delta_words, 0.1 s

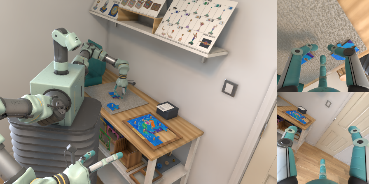R -36 566 559, 70 19 69, 70 -2 -71, 142, tips 0 -82 147, 71 41 147, -71 41 147. L -33 820 1558, 1 100 -1, 41 -1 -91, 32, tips 0 24 147, 21 -12 146, -21 -12 146. Base. Camera 1710, 6 44 89, 99 -12 0

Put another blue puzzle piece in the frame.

R right 0 tipaway 0 L left 40 down 3 away 75 tipaway 0 open 1t500500500i500500500m500500500 B500500500
